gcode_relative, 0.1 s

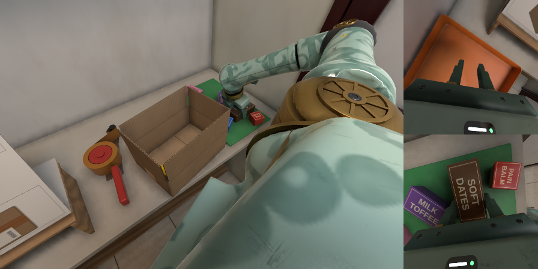R 278 -614 31, -11 -33 -94, -95 32 0, 58. L 389 460 183, 43 -1 -90, 0 -100 1, 32. Base. Head -57 50. Camera 107 -64 548, 34 -54 -77, -84 -54 0

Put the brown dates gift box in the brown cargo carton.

T1 G91 G1 X0.3 Y0.6 Z10.0 A0.0 B0.0 C0.0 S53.9
